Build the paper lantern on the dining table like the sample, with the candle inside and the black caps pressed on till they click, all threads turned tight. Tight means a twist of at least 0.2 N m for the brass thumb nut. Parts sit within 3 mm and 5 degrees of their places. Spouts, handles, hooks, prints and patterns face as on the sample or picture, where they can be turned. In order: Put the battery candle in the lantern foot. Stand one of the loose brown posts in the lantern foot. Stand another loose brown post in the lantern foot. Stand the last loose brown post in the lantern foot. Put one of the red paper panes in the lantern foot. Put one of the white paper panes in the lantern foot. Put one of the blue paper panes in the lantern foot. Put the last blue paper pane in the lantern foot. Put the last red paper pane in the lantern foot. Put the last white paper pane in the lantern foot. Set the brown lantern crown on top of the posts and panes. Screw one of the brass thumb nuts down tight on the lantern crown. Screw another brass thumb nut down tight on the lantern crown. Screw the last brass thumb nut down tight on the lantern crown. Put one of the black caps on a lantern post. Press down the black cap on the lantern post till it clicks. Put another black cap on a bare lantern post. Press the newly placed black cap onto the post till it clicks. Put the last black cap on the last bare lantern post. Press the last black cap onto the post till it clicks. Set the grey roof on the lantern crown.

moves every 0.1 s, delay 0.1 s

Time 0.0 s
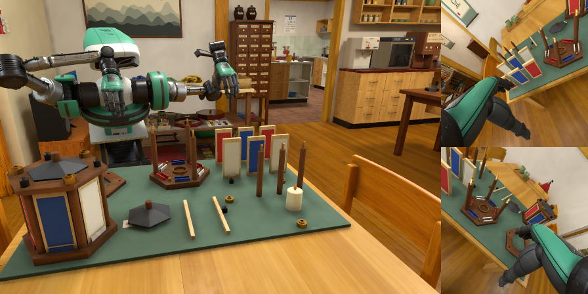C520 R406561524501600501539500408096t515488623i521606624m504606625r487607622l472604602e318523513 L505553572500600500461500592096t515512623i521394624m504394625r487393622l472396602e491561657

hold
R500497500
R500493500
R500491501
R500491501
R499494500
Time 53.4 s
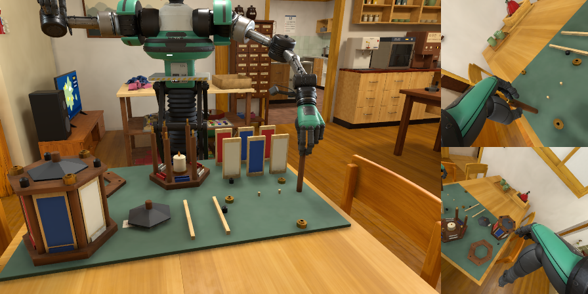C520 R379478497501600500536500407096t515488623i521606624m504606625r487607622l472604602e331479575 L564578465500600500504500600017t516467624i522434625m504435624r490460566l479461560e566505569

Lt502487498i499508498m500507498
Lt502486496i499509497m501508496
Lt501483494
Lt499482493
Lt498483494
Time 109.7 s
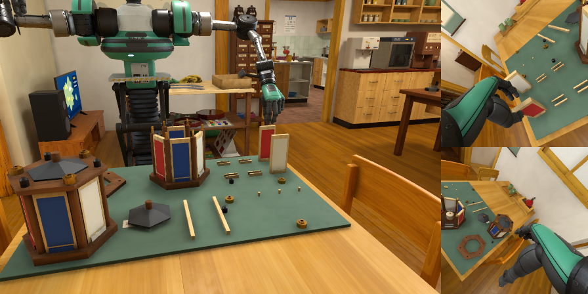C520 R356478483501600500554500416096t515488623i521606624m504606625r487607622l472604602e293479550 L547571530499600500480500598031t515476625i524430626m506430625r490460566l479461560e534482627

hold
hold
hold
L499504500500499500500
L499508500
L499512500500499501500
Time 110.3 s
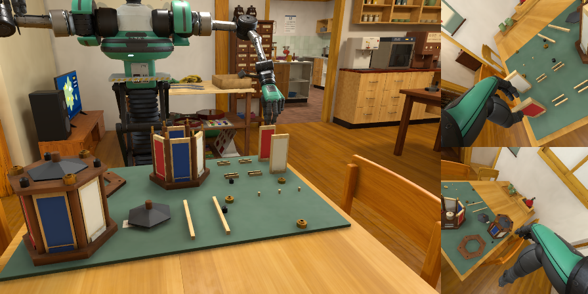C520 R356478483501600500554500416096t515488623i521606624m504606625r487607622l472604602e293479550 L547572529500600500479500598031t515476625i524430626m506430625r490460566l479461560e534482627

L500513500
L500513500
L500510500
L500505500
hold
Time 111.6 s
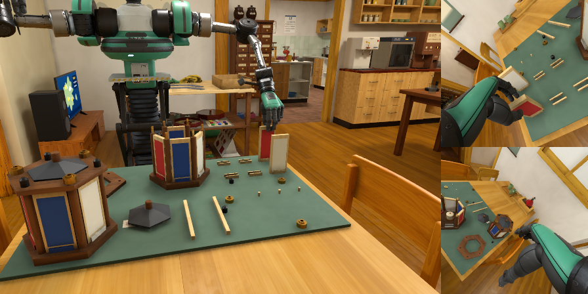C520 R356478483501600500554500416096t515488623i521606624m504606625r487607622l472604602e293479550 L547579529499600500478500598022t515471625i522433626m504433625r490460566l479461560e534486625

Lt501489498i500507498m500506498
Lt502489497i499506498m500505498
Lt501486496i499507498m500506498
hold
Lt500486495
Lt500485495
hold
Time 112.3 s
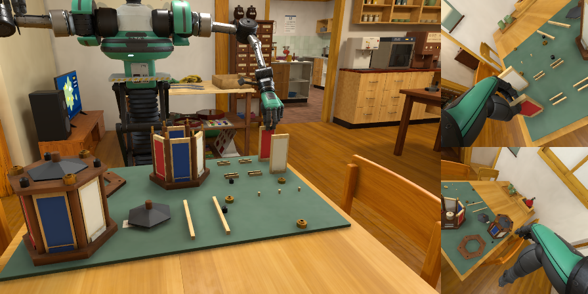C520 R356478483501600500554500416096t515488623i521606624m504606625r487607622l472604602e293479550 L547579529499600500478500598007t516461624i522439624m504439623r490460566l479461560e534486625

hold
L500493500
L500486500
L498480499500502500500
L493477499500505500500
L479479495500510500500
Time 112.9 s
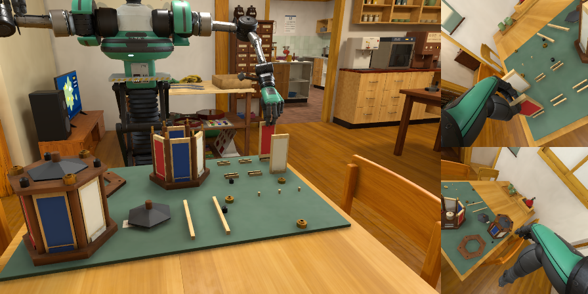C520 R356478483501600500554500416096t515488623i521606624m504606625r487607622l472604602e293479550 L546573529499600500480500598007t516461624i522439624m504439623r490460566l479461560e534483626

L467484492501514500500
L460492490501517500500
L460496489501518500500
L461499490501518501500
L463499491501518501500
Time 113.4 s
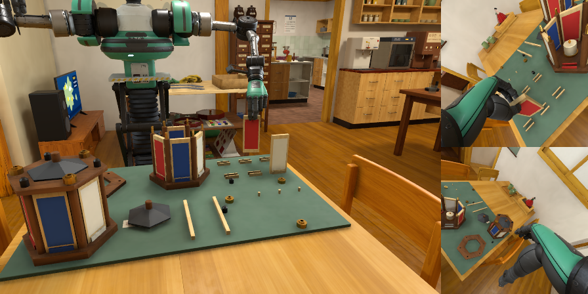C520 R356478483501600500554500416096t515488623i521606624m504606625r487607622l472604602e293479550 L528567525499600501508499600007t516461624i522439624m504439623r490460566l479461560e534483625

L464500491501518500500
L463500491500518500500
L463500491500518501500
L464500491501518501500e499512485
L464500490501517501500
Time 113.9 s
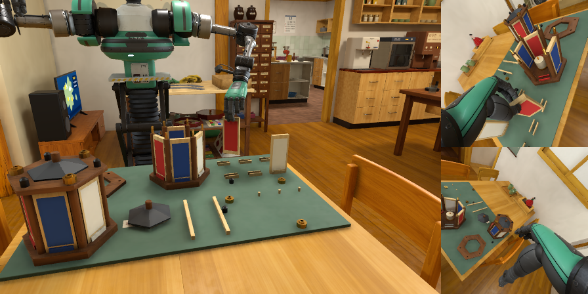C520 R356478483501600500554500416096t515488623i521606624m504606625r487607622l472604602e293479550 L509567520499600502540498592007t516461624i522439624m504439623r490460566l479461560e533490620

L463500489501517501500
L463501489501517501500
L465501487501516501500
L468502487501513501500
L473503487500510501500
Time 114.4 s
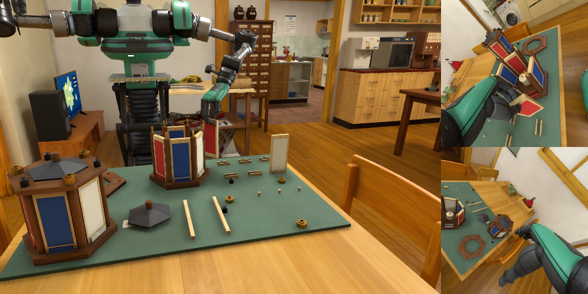C520 R356478483501600500554500416096t515488623i521606624m504606625r487607622l472604602e293479550 L490567514499600504566497575007t516461624i522439624m504439623r490460566l479461560e531499608

L481503489500508500500
L488502492500505500500
L494501496
hold
hold
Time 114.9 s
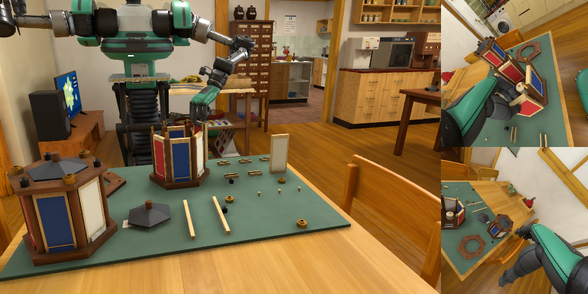C520 R356478483501600500554500416096t515488623i521606624m504606625r487607622l472604602e293479550 L482569510499600505573498568007t516461624i522439624m504439623r490460566l479461560e528504601

hold
hold
L498500497499502500500
L495500495497504500500
L492500493
L491500492498501500500
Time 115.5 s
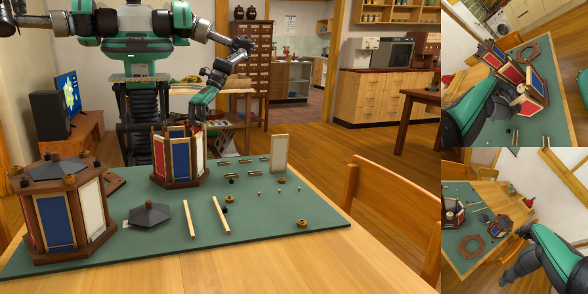C520 R356478483501600500554500416096t515488623i521606624m504606625r487607622l472604602e293479550 L481569509499600502575499566007t516461624i522439624m504439623r490460566l479461560e527505600

L492500492
L493500494
L495500496
hold
hold
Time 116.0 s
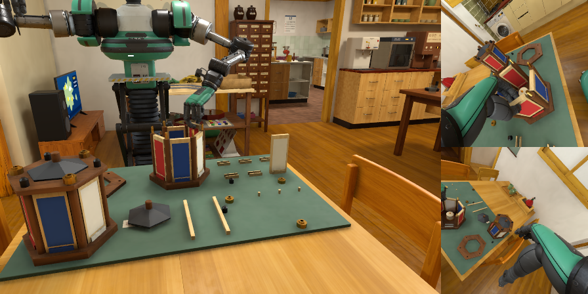C520 R356478483501600500554500416096t515488623i521606624m504606625r487607622l472604602e293479550 L477569505499600501576500565007t516461624i522439624m504439623r490460566l479461560e526507597

L500500501
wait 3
L500501500500501500500
L500503500
L500504500501501499500
L500505500
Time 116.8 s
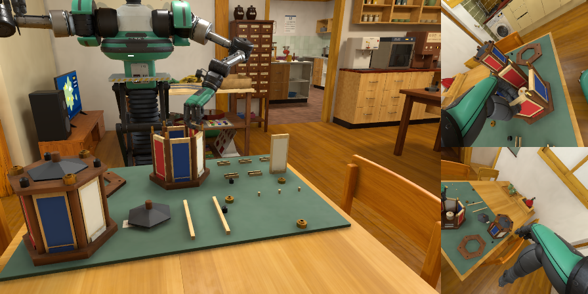C520 R356478483501600500554500416096t515488623i521606624m504606625r487607622l472604602e293479550 L477570505499600501576500565007t516461624i522439624m504439623r490460566l479461560e526507596

L500505500500501500500
L500506501
L500505500
L500504500
L500503500
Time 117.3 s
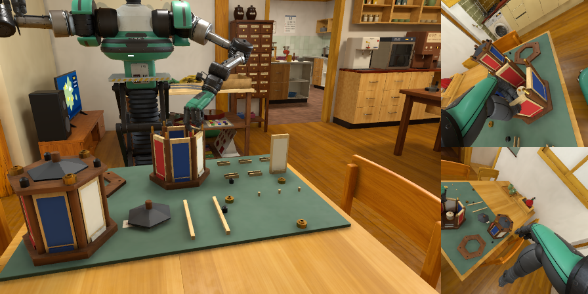C520 R356478483501600500554500416096t515488623i521606624m504606625r487607622l472604602e293479550 L477573505499600501577500564007t516461624i522439624m504439623r490460566l479461560e525508596

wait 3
Lt500493498i500504499m500503499
Lt501500500i500501500m500501500
L500499500t500501500i500499500m500499500
Lt500501500i500498500m500498500
L500500500t500501500i500497500m500497500
L500499500t500502500i500497500m500497500
L500493500t499512499i500492500m501491501
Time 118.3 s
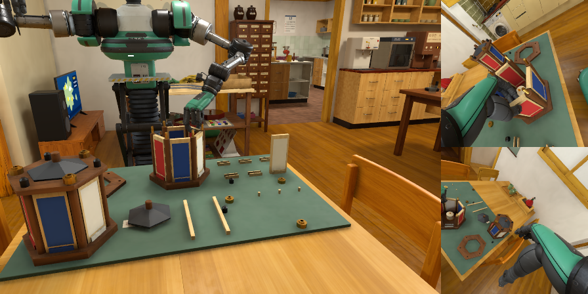C520 R356478483501600500554500416096t515488623i521606624m504606625r487607622l472604602e293479550 L477573505500600501577499564012t516463625i522436624m504437623r490460566l479461560e525509596

L500485500t499512500i501493501m502492502
L501477500500497500500i501496501m502495502
L505472500500494500500i501500500m502500501
L519470499500490500500t500502500i501502500m501502501
L534471498500485500500i501501500
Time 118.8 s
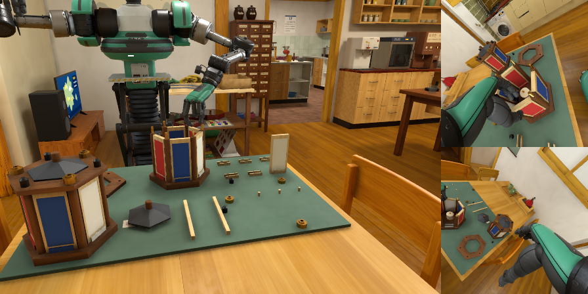C520 R356478483501600500554500416096t515488623i521606624m504606625r487607622l472604602e293479550 L478564505500600501574500567031t515475625i523429625m506429625r490460566l479461560e526505597

L545481497500482500500
L549492497500481500500e508485515
L549501497500481500500
L548504497500481500500
L547506497500481499500
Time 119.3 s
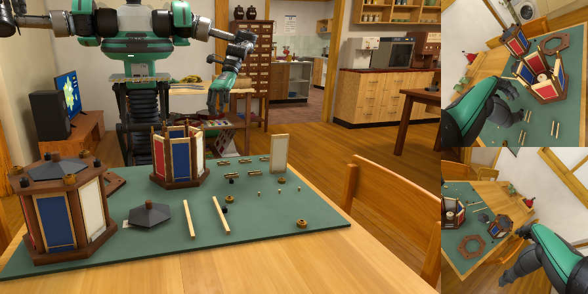C520 R356478483501600500554500416096t515488623i521606624m504606625r487607622l472604602e293479550 L500557504499600501550499587031t515476625i524430625m506430626r490460566l479461560e531498605

L546506497500481499500
L546506498499481499500
L546505497499481500500
L546505497499481500500
L547506497500481499500
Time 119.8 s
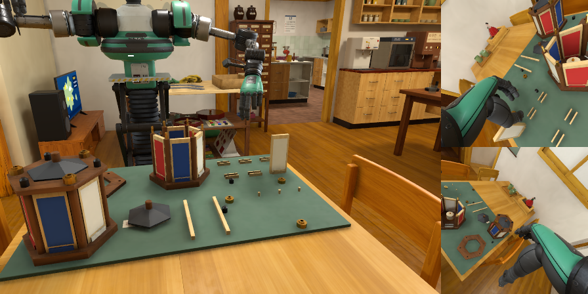C520 R356478483501600500554500416096t515488623i521606624m504606625r487607622l472604602e293479550 L525560502499600501517500599031t515476625i524430625m506430626r490460566l479461560e532496608

L549509498500482499500
L547511497500483500500
L539515498500485500500
L529517498500489499500
L516517499500493499500
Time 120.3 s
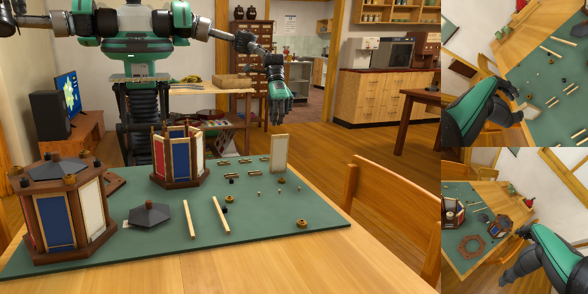C520 R356478483501600500554500416096t515488623i521606624m504606625r487607622l472604602e293479550 L549565500498600500485499599031t515476625i524430625m506430626r490460566l479461560e530499605

L506514500e498502496
L501508500499499499500
hold
L499500500
hold
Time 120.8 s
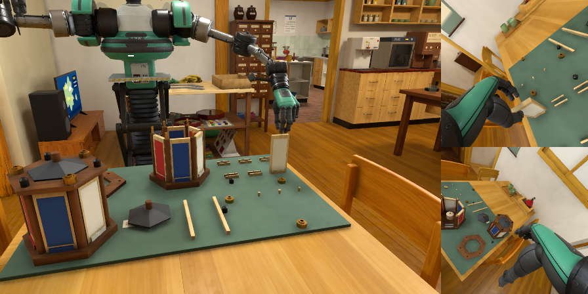C520 R356478483501600500554500416096t515488623i521606624m504606625r487607622l472604602e293479550 L554571500500600500478500598031t515476625i524430625m506430626r490460566l479461560e530501602

hold
L500504500
L500508500
L499512500
L499513500
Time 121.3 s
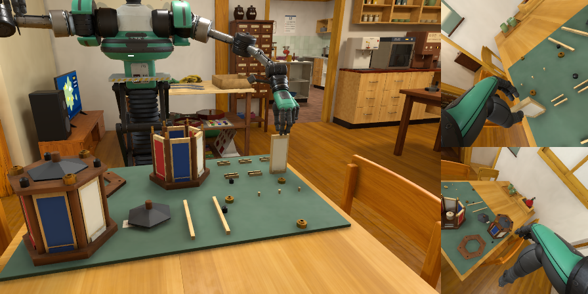C520 R356478483501600500554500416096t515488623i521606624m504606625r487607622l472604602e293479550 L554573500500600500478500598031t515476625i524430625m506430626r490460566l479461560e529501602

L500512500
L500510500
L500506500
hold
hold
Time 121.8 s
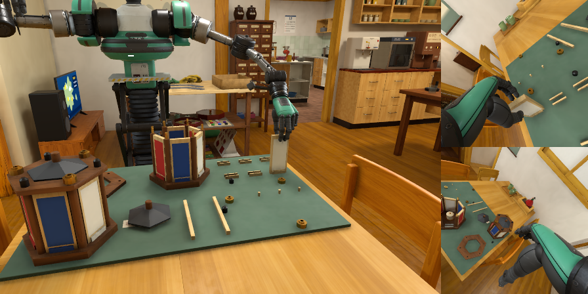C520 R356478483501600500554500416096t515488623i521606624m504606625r487607622l472604602e293479550 L554579500500600500478500598031t515476625i524430625m506430626r490460566l479461560e528504601

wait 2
Lt501491500i498503500m498504500
Lt500490499i498507498m498507497
Lt500490499i499507498m498507497
Lt501489498i500507498m499507497
Lt502490498i500505499m500506497
Lt502490498i499505499m500506497
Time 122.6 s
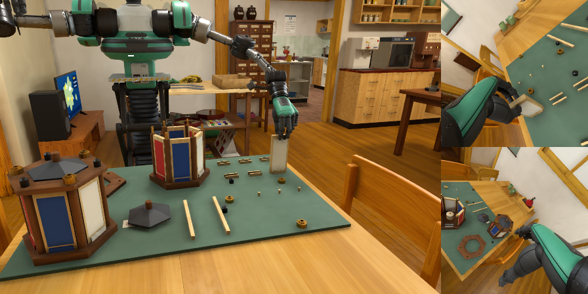C520 R356478483501600500554500416096t515488623i521606624m504606625r487607622l472604602e293479550 L554579500500600500478500598010t516463624i522438623m504439623r490460566l479461560e528504601

Lt501490498i499505499m501506497
Lt500489497m501506497
Lt500487496i499506499
Lt500486495
hold
Lm500507497
L500499500
L500493500
L500486500
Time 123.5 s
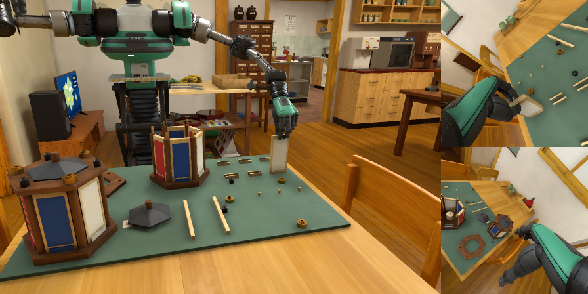C520 R356478483501600500554500416096t515488623i521606624m504606625r487607622l472604602e293479550 L554578500500600500478500598007t516462624i521439624m504439622r490460566l479461560e528504601

L498480501500499500500
L492477504500498500500
L480478511500495500500
L467482518500493500500
L458488523500492500500
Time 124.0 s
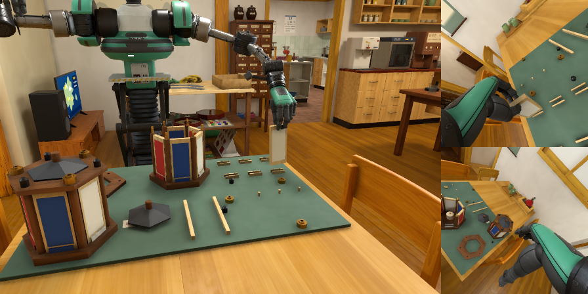C520 R356478483501600500554500416096t515488623i521606624m504606625r487607622l472604602e293479550 L550569502500600500475500597007t516462624i521439624m504440622r490460566l479461560e531499606

L454493525500491501500
L453496524500491501500
L453497524500490501500
L453498524500490501500
L452498525500490501500
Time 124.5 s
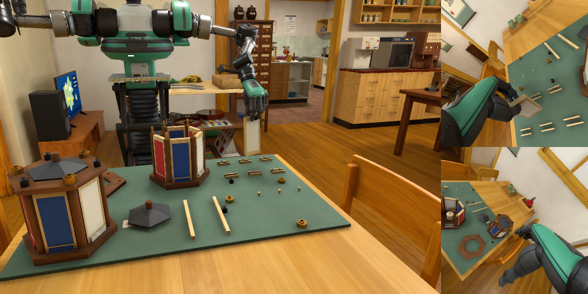C520 R356478483501600500554500416096t515488623i521606624m504606625r487607622l472604602e293479550 L526565515499600499459501591007t516462624i521439624m504440622r490460566l479461560e533491618

L453498525501489501500
L453498525501489501500
L452498525501489501500
L452498524500488501500
L452498524500488501500e495520485
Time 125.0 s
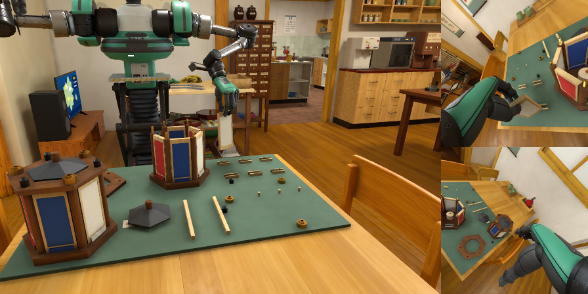C520 R356478483501600500554500416096t515488623i521606624m504606625r487607622l472604602e293479550 L501563528498600499442500582007t516462624i521439624m504440622r490460566l479461560e533492619

L452498524501488501500
L451497521501489501500
L448499516501489501500
L447499506501488501500
L448498497502489501500e464545452
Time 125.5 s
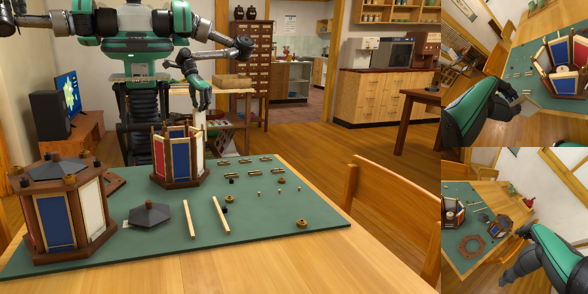C520 R356478483501600500554500416096t515488623i521606624m504606625r487607622l472604602e293479550 L476561540497600498426499567007t516462624i521439624m504440622r490460566l479461560e528508608

L457498490501491501500e471519447
L468498485501493500500e483488443
L476497483501494500500e488472444
L477497479500494501500e484472450
L473497470500492501500e474479452
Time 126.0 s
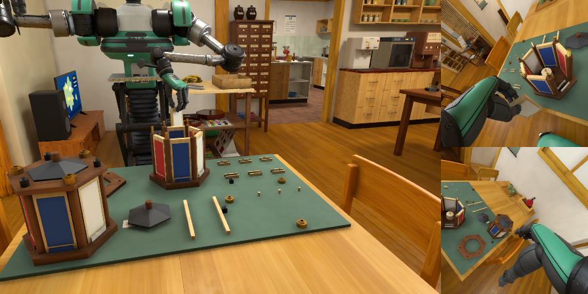C520 R356478483501600500554500416096t515488623i521606624m504606625r487607622l472604602e293479550 L455560535497600498416498555007t516462624i521439624m504440622r490460566l479461560e515513581

L470496461500491501500e466483454
L469498457501491501500e463481458
L472501455501491501500e463476463
L478504456500491501500e465473469
L486510461499493501500e470479477
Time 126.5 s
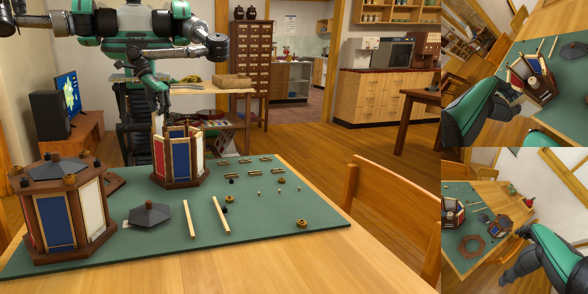C520 R356478483501600500554500416096t515488623i521606624m504606625r487607622l472604602e293479550 L441560515497600499409497541007t516462624i521439624m504440622r490460566l479461560e497502557

L497515469499494501500e480493488
L504517479500496501500e491503497
L508515489500497501500
L507510496
L504505500
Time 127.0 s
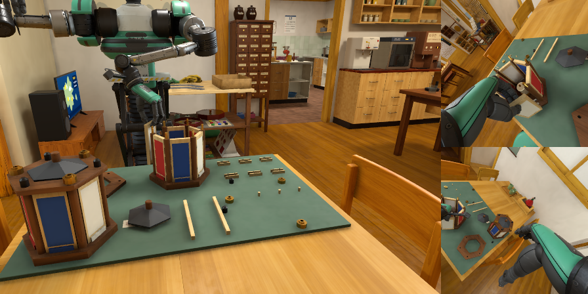C520 R356478483501600500554500416096t515488623i521606624m504606625r487607622l472604602e293479550 L438568500496600499405496531007t516462624i521439624m504440622r490460566l479461560e487498551

hold
hold
hold
hold
L504499499498502499500
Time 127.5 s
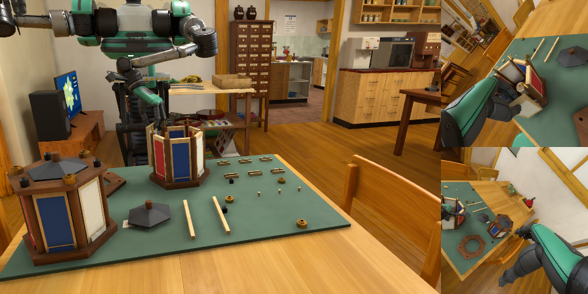C520 R356478483501600500554500416096t515488623i521606624m504606625r487607622l472604602e293479550 L439569500496600498405496530007t516462624i521439624m504440622r490460566l479461560e488499551

L507499499497505499500
L510500498498505499500
L512501497499503499500
L511501497
L510501497
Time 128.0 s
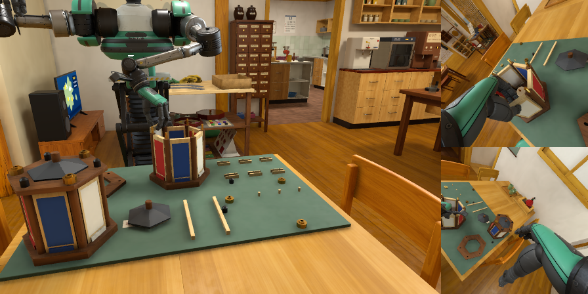C520 R356478483501600500554500416096t515488623i521606624m504606625r487607622l472604602e293479550 L444569499497600495407499536007t516462624i521439624m504440622r490460566l479461560e491498553

hold
hold
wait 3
L501501500
L501503501
L501505501
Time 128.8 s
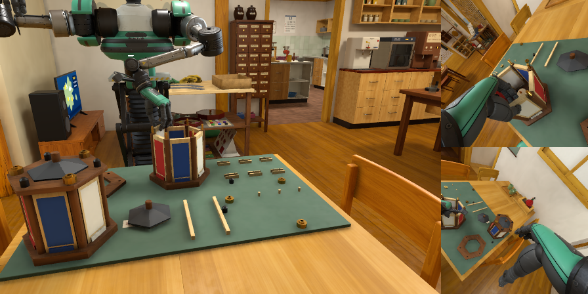C520 R356478483501600500554500416096t515488623i521606624m504606625r487607622l472604602e293479550 L446570498497600495407499536007t516462624i521439624m504440622r490460566l479461560e493498553

L500505501
L500505500
L500505500
L500505500
L500505500
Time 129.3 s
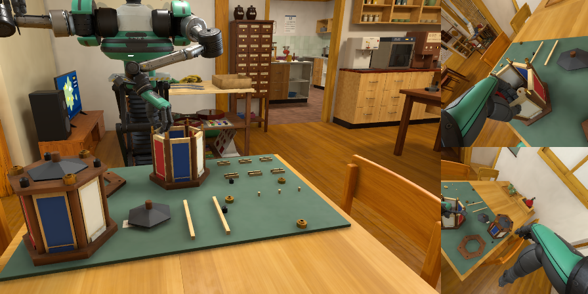C520 R356478483501600500554500416096t515488623i521606624m504606625r487607622l472604602e293479550 L446572498497600495407499536007t516462624i521439624m504440622r490460566l479461560e492500554

L500504500
hold
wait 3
Rr500499500
Ri501500500m501500500r500480501l501492504
Ri502500500m502500500r501448487l503463506
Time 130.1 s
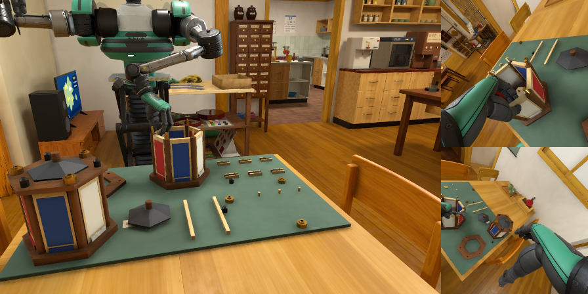C520 R356478483501600500554500416096t515488623i521606624m504606625r487606622l472604602e293479550 L446574498497600495407499536007t516462624i521439624m504440622r490460566l479461560e492500554

Ri502500500r502437457l507439486
Rr502458447l506447460
Rr502486461l505473456
Rr501499487l501496474
Rr500500498l500500491
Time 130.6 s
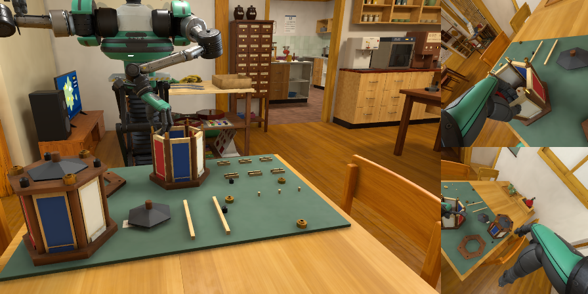C520 R356478483501600500554500416096t515488623i523606624m506606625r490540571l479538572e293479550 L446574498497600495407499536007t516462624i521439624m504440622r490460566l479461560e492500554

R501501500t500502501i501494501m500497500r500500497l500501494 Lt500490497i500505499m500505498
R502507500t500508501i501489501m500492500 L500500501t500497499i500502500m500502500
R504517501500501500500t500511501i500486501m500488500 Lt500501500i500499500m500499500
R508530502500502500500t500512501i500488500m500488500 Lt500501500
R512542502500503500500t500512500i500490500m500488500 Lt500501500i500498500m500498500
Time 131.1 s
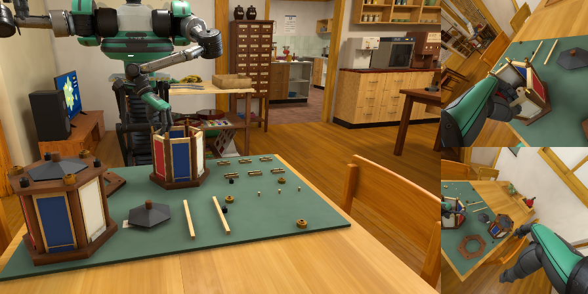C520 R357482483501600500554500416086t515495624i524594626m506599625r490540566l479539559e292479551 L446574498497600495407499536009t516463624i521439625m504440622r490460566l479461560e492500554

R514549503500503500500t500510500i500496500m500490500 Lt500502500i500497500m500497500
R514552503500503500500t500505500i500497500m501495500 L500498500t500507500i500494500m500494501
R514553503500504500500t500505500i500497500 L500493500t499509500i501494501m501493502
R515554503500504500500t501517499i499490499m500493499r500501498l500500498 L500486500t499508500i502497501e502491498
R515554503500504500500t500503500i500499500m500498500r500501500l500499500 L501482500500502500500m502498502
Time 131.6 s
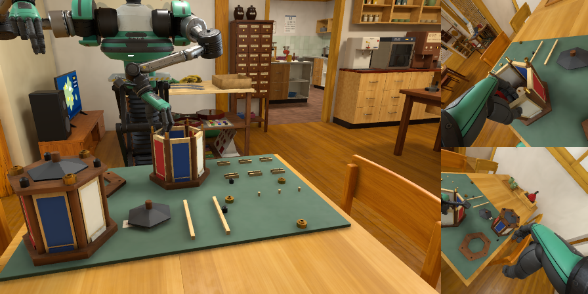C520 R364507484500600500549500413062t515508625i524585626m507586625r490540566l479539559e289483557 L446573499497600495407499536021t516470624i521432625m504433623r490460566l479461560e492500554

R515553504500504500500t500497500i500503500l500500501 L502481500500505499500i501501500m501501501
R515553504500505500500t499492500m500503500r500500501 L507482502500509499500i501501500
R515553503500505500500 L512483503500513499500
R515553503500504500500m500501500 L518485504500515499500
R515552503499504500500e509520493 L520487505501517499500
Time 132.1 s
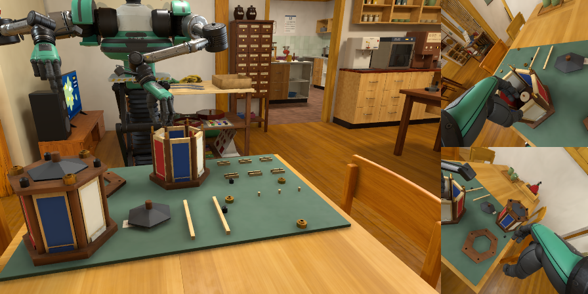C520 R372536486500600501542501409059t515510624i524584625m506584625r490541566l478539560e291490555 L449563499498600496412500548026t515474624i524432625m506432625r490460566l479461560e499494555

R515553503499504500500e511521492 L521489505501518499500
R515553503499505500500e513522491 L521490505500519499500
R515553503500505500500e515526492 L520492506500518499500
R515553503500504501500 L520493506500518499500
R515553503500504501500 L520494506501518499500e524488526
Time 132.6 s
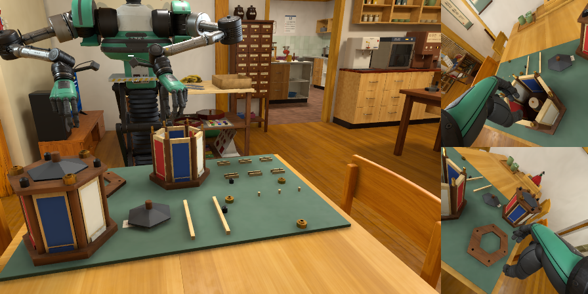C520 R380565488500600500535500406060t515510624i524585625m506585625r490541566l478539560e297502551 L459558502498600497432501573026t515474624i524433625m506432625r490460566l479461560e513487566

R515552503499504500500 L520494505501519499500e522488527
R513551503499503500500 L520493505501519499500e521490529
R511549503499503500500 L520493506500518499500e519492530
R509542502500503500500 L520493505500518500500
R506535501500502500500 L520494505501518500500
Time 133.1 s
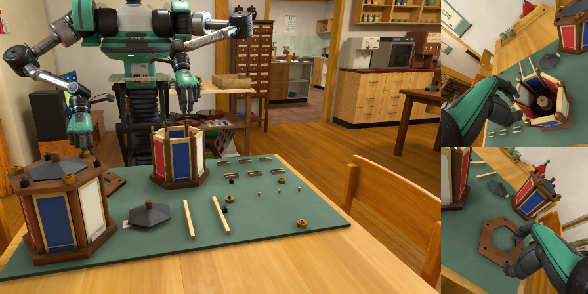C520 R387592490499600500529501404060t515510624i524585625m506585625r490541566l478539560e307517550 L470554505499600498461501592026t515474624i524433625m506432625r490460566l479461560e525481581

R503525500 L520494506501517499500
R501516500499501500500 L520494506501516499500
R500507501 L519494505500515500500
L518494505500514500500
L517495505501513500500
